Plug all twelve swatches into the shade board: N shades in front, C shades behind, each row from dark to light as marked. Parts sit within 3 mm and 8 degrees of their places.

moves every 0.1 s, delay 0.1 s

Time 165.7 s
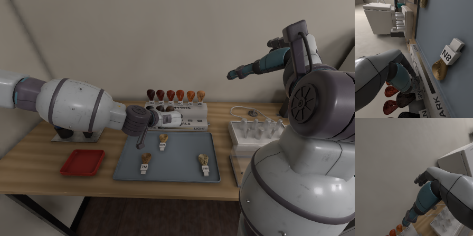C539 R547534351462539584580467551119t521486652i530630654m506630655e544635265 L490619398495556583400503492007t523461653i524425655m509444579e369534328

Lt498490497i502513496
hold
L500500501
L500500501
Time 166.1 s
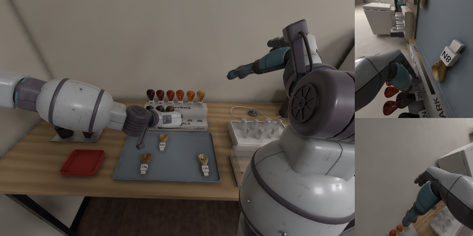C539 R547534351462539584580467551119t521486652i530630654m506630655e544635265 L490620398495556583400503492000t525455651i524426654m509444579e369534328

hold
L499500501
Lt499493498
Lt500497499i501505499
Lt501500500i500499500
Lt500501500
Li500499500
Lt500502500
Lt500503500i500499499
Lt499504500i499498499
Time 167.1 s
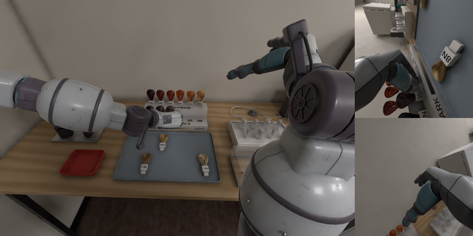C539 R547534351462539584580467551119t521486652i530630654m506630655e544635265 L490620398495556583400503492001t525456651i524425655m509444579e369534328

Lt499504501i499498500
L499500497499500500500
L498499490t499503501
L498496487496501500500t499501500i500499500m500501502
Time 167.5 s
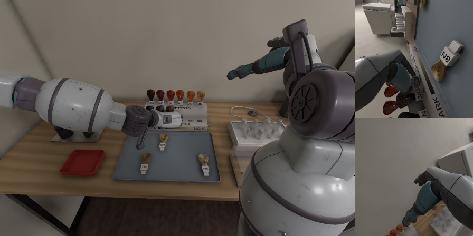C539 R547534351462539584580467551119t521486652i530630654m506630655e544635265 L490620397495556582400503492007t525460652i524423654m509444579e369534328

L499493489493502501500t498501500i500498500m500499505
L500492495493502501500t498502501m500500506
L501496498t498502501m500503507
Lt498502501i499499500m499502507
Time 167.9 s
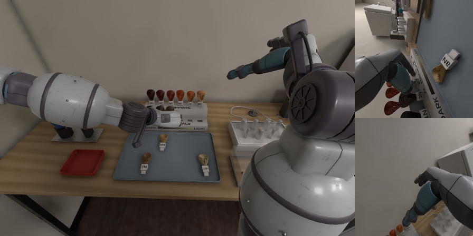C539 R547534351462539584580467551119t521486652i530630654m506630655e544635265 L490617393497563578400502494009t523462652i524421654m509444584e367531326

Lm499500506
Li499498500m500499505
L499492500496500500500t500497500i500502500
L499478501491501501500t500495500i500503500m500500502e497477495
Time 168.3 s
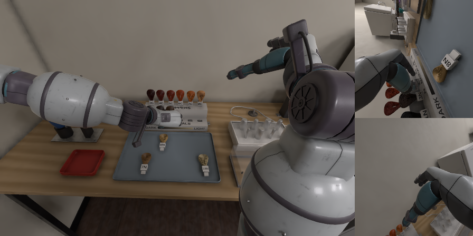C539 R547534351462539584580467551119t521486652i530630654m506630655e544635265 L490617393496563577400502494011t521464653i523419654m509446592e367530326

L499466502489502501500t500495500e496472492
L500462502488503501500t500496500i501504500e497473492
L500466502488503501500t500496500e499471493
L500470502487503501500t500496500i501504500
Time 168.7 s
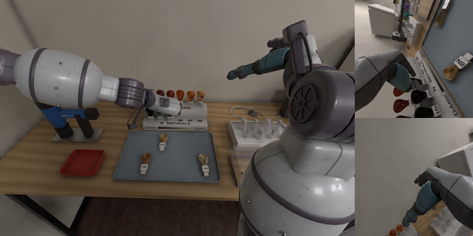C539 R547534351462538584580467551119t521486652i530630654m506630655e544635265 L490604393498574567400500498003t522458653i524424655m508446593e365521323

L500480504487502501500i500503500
L500487508488502501500t500498500i500503500
L499495512491501501500i500504500e519470504
L499498516494500500500t500497499i500502499m500500499
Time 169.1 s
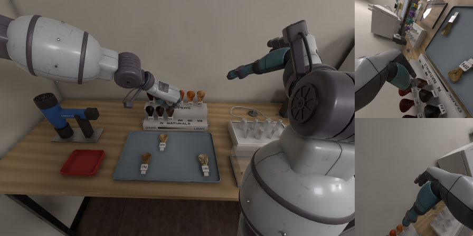C539 R547534351462538584580467550119t521486652i530630654m506630655e544635265 L490597395500585553400499502000t522454653i524428655m508446593e370504322

L498500516t499500500i500499500m500499500
L499500514i500499500m500499500
L499500509t500496499i500505499m500500499
Lt501490497i501510497m500501496
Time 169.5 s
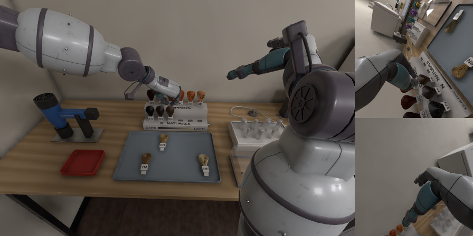C539 R547534351462539584580467551119t521486652i530630654m506630655e544635264 L489597400500587550400500502000t521454653i524428654m508445593e375500324

Lt502489496i502511496
Lt500504501i499496502m500500502
Lt500503501i499496501m500500503
Lt500501500i500498500m500499500
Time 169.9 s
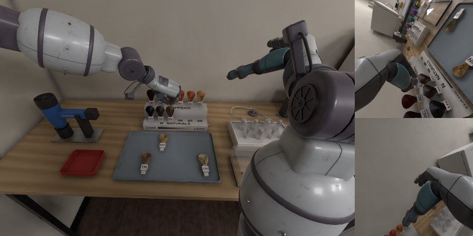C539 R547534351462539584580467551119t521486652i530630654m506630655e544635265 L489597401500586550400500501000t522451652i525431654m508446591e375500324

Lt500502501i500499501m500500501
hold
Li500500501
hold
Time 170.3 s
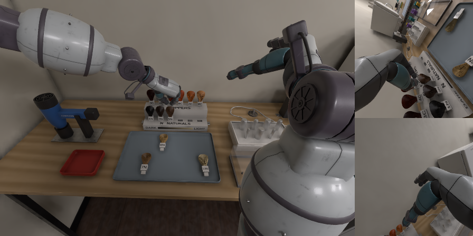C539 R547534351462539584580467551119t521486652i530630654m506630655e544635265 L489597401500586550400500501000t521454653i524429655m508446593e375500324

hold
L500503499
L501506498
L500508498
L500507500
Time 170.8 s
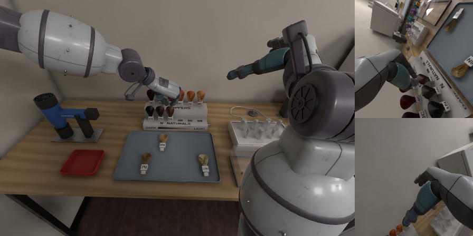C539 R547534351462539584580467551119t521486652i530630654m506630655e544635265 L489598400500586550400500501000t521454653i525430655m508446593e375501325

L500507500
L500506500
L500505500
L500505500
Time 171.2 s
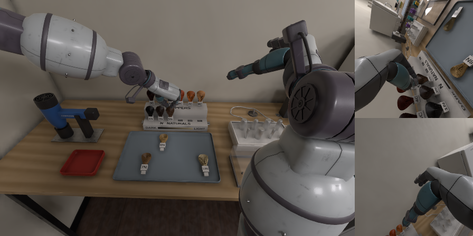C539 R547534351462539584580467551119t521486652i530630654m506630655e544635265 L489600401501586550400500501000t521454653i524430655m508446593e376501325

hold
Li500499500
hold
L500505501499500501500
hold
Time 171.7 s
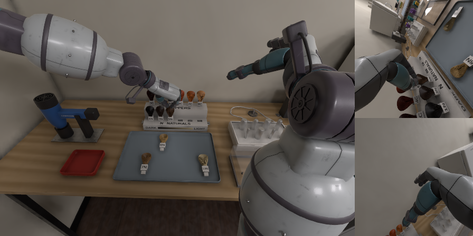C539 R547534351462539584580467551119t521486652i530630654m506630655e544635265 L490601401501586551400500501000t521454653i524431655m508446593e376501326

hold
L499504501
Li500498501
hold
Li500497501
hold
Li499497500
Lt500501500i499496500
L499501501t500505500i499492500
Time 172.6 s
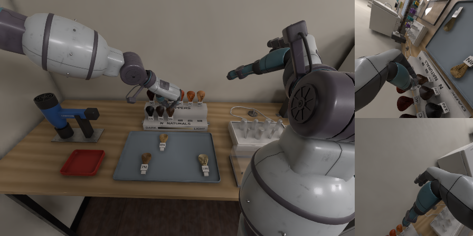C539 R547534351462539584580467551119t521486652i530630654m506630655e544635265 L490601401500587550400500501000t521454653i524431655m508446593e377501326

L499498501i499491501
L500494500i499492501
L501490500i500499500
L500491500i500503500
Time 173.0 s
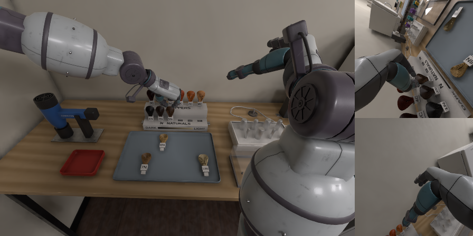C539 R547534351462539584580467551119t521486652i530630654m506630655e544635264 L490600401500587550400499501004t521458653i523422655m508446593e376501325

L500493500
hold
hold
hold
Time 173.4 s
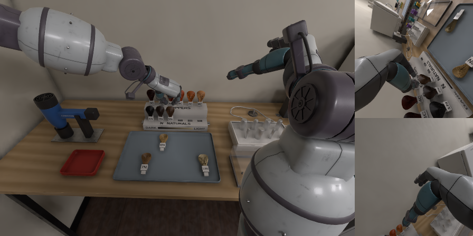C539 R547534351462539584580467551119t521486652i530630654m506630655e544635265 L490597401500587550400499501003t521459653i524425655m508446593e376500325

L501496496t500503500i500497500
L502491492t500507500i499494500
L502488488499500500500t500509500i499491500
L500490485497500500500t500508500i499493500
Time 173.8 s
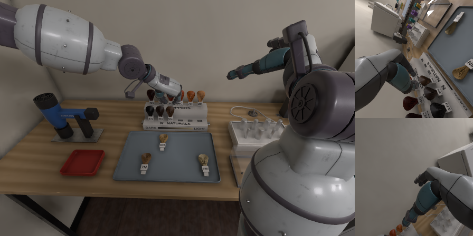C539 R547534351462539584580467551119t521486652i530630654m506630655e544635264 L490594398500587550400499501010t521463653i523421655m508446593e375499324

L495496481492500500500
L489502478486499500500
L485508473481499500500
L482511468479499500500
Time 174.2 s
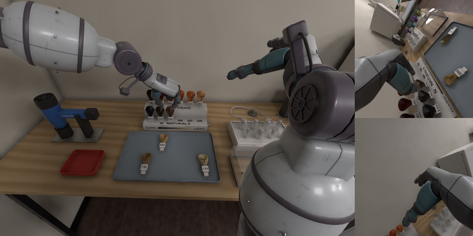C539 R547534351462539584580467551119t521486652i530630654m506630655e544635265 L488593389500593537400500501018t521469653i523415655m508446593e371501321

L480515464478499501500
L479515463477499501500
L479517463477499500500
L479518465477499500500
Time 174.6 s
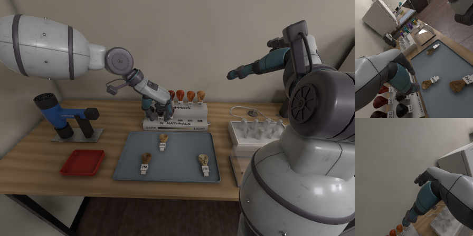C539 R547534351462539584580467551119t521486652i530630654m506630655e544635265 L479600373499600507400499500018t521469653i523415655m508446593e363510318

L478519465477499500500
L477520463477499501500
L477522464477499501500
L479523466477499501500
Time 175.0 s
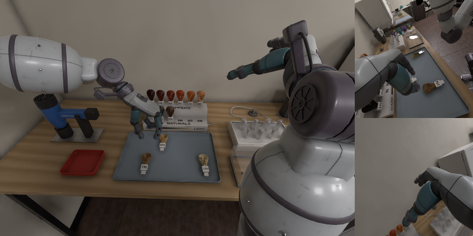C539 R547534351462539584580467551119t521486652i530630654m506630655e544635264 L470608356500597475400499499019t521469653i523415655m508446593e357518314

L483523473479499500500
L487522480482500500500
L493520488488500501500
L498518492494500501500
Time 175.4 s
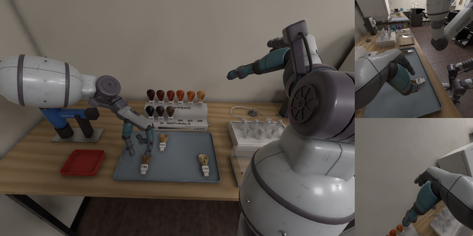C539 R547534351462539584580467551119t521486652i530630654m506630655e544635265 L464617345500587450400499498019t521469653i523415655m508446593e356525314

L501513496
L502508498499500500500
hold
L501501500
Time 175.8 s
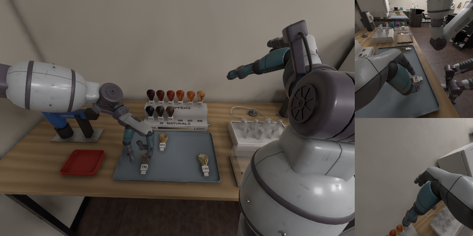C539 R547534351462539584580467551119t521486652i530630654m506630655e544635265 L464621343500585447400499498019t521469653i523415655m508446593e358525316

hold
hold
L504503498500501500500
L507506495
L507508495500501500500
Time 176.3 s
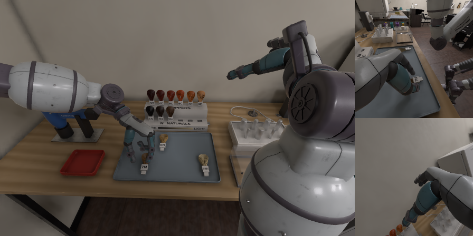C539 R547534351462539584580467551119t521486652i530630654m506630655e544635265 L466622342499585447400499499019t521469653i523415655m508446593e359525317

L505509496
L503509498
L501509499
L500509500
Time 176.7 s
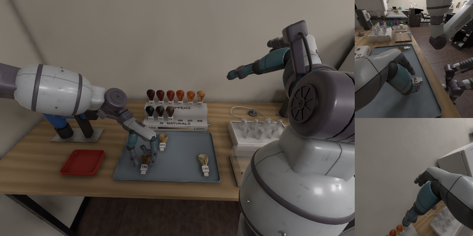C539 R547534351462539584580467551119t521486652i530630654m506630655e544635265 L467626341499585447400499500019t521469653i523415655m508446593e361525320

L500508500
L500506500
hold
L500503500
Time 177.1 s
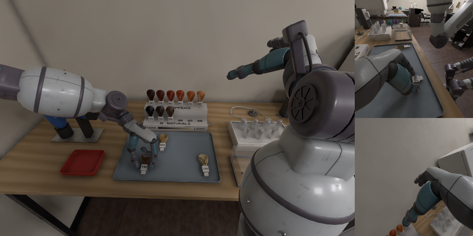C539 R547534351462539584580467551119t521486652i530630654m506630655e544635265 L467628341499585447400499500019t522470653i523416655m508446593e362526321

Li499499500
Lt499499500i499498500
hold
Lt499497500i500502500
Lt499494500i500505500
hold
Lt499494500i500506500
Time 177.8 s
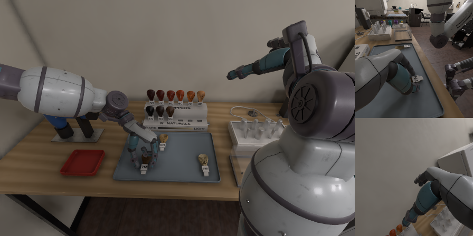C539 R547534351462539584580467551119t521486652i530630654m506630655e544635265 L468628341499585447400499500017t522468654i523417655m508446593e362526321

L499503499t499494500i501506500
Lt499493499i501506500
Lt499496499
Lt499493498i501506498m500500499
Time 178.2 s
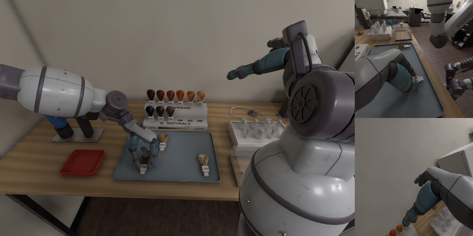C539 R547534351462539584580467551119t521486652i530630654m506630655e544635265 L467628341499585447400498500010t523464654i524423656m508446593e362526321

Lt499488497i501510497m500500496
Lt500484496i502513496
Lm500500496
Li502513496m500500496
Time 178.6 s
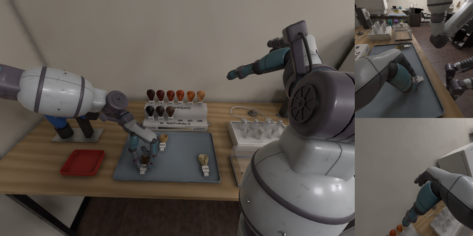C539 R547534351462539584580467551119t521486652i530630654m506630655e544635265 L467628341499585447400498500008t523463654i524424655m509446590e362526321

Lm500500496
Lm500500496
hold
Lm500500496
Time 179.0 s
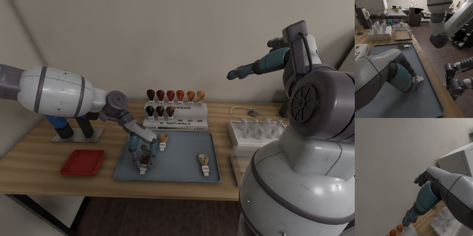C539 R547534351462539584580467551119t521486652i530630654m506630655e544635265 L467628341499585447400498500008t523463654i524424655m509445585e362526321

hold
Lm500500496
hold
Lm500499498
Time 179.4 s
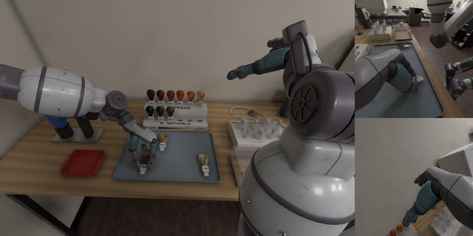C539 R547534351462539584580467551119t521486652i530630654m506630655e544635265 L467628341499585447400498500008t523463654i524424655m509445581e362526321

hold
L500502499
L500498499
L500493499
L500487499501500500500t501487497i502511497
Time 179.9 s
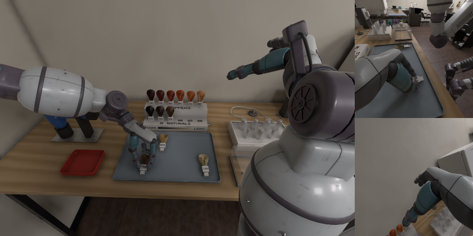C539 R547534351462539584580467551119t521486652i530630654m506630655e544635265 L467628341499585447400498500008t522463654i524424655m509444579e362526321

L501482500504500500500t501491498i501507498
L505480505511500499500t501492498i500506498
L510479510518500499500m500500501
L517479519525500500500t502492498i501507498
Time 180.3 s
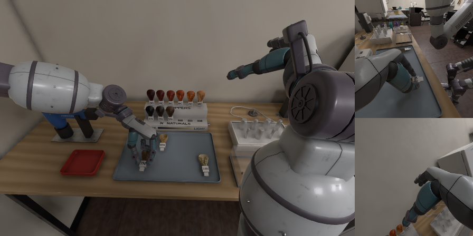C539 R547534351462539584580467551119t521486652i530630654m506630655e544635264 L468622342499588453400499499009t522463654i524424655m509444579e358524317

L524480526530500500500i501508498
L529482533533500500500m500500501
L530486534533500499500t501490498i501509498
L524490528527500499500t501489497i501510497m500500499e520466508
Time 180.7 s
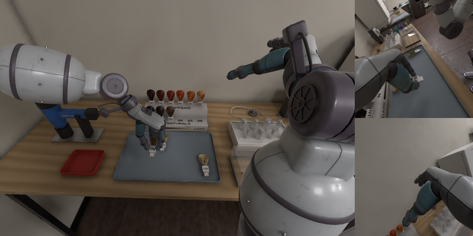C539 R547534351462539584580467550119t521486652i530630654m506630655e544635265 L477614354499600492400499499009t522463654i523423655m509445580e359516316

L516495519520500499500t502488497i502512497e522465507
L511498515516500499500t502487496i502513496e523465506
L510499514515500499500t502485496i502514496e517479506
L512500515515500500500e504507507
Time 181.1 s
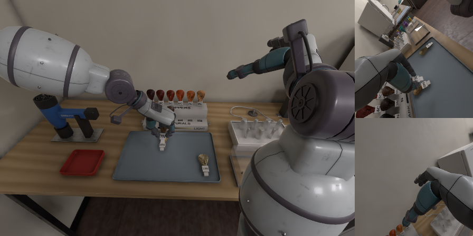C539 R547534351462539584580467550119t521486652i530630654m506630655e544634265 L485611365499597524400500498008t522462654i524424655m509444579e368501319

L515501519517500500500e496529509
L515501522518500499500
L515500523519500499500
L516501525521500499500
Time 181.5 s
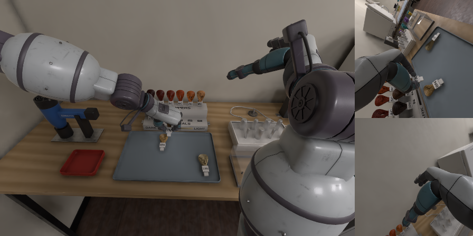C539 R547534351463539584580467550119t521486652i530630654m506630655e544635265 L491610373499589545400500498008t522462654i524424655m509445579e369508322

L518501527523500499500
L519502528524500499500
L518503528524500499500
L515504526522500499500
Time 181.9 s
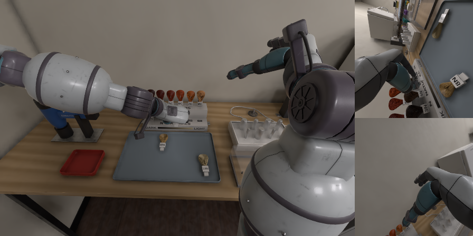C539 R547534351463539584580467550119t521486652i530630654m506630655e544635265 L498610385499571570400501498008t522462654i524424655m509445579e371522328

L509504522516500499500
L502506519509500499500
L498507515t502488497i502512497
L496508511t502489497i502510497
